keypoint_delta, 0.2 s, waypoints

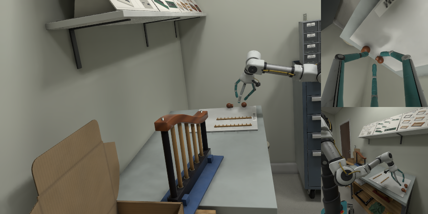R 425 484 1783, -18 86 48, -98 -17 -7, 43, tips 0 -28 199, 24 14 200, -24 14 200. Base. Camera 560, -4 25 97, 99 14 0

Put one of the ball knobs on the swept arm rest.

R516486515511506491503516473t500500500i500500500m500500500 B500500500
